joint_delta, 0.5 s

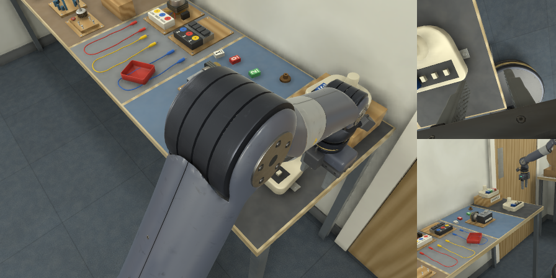R joints -6 45 73 0 62 7, 578 58 148, 0 0 -100, -1 -100 0, 50. Torso joints 545. Base. Camera 172 -118 790, 36 51 -78, 77 -64 -6

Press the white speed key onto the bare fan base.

R499500500500500501500 B515562500
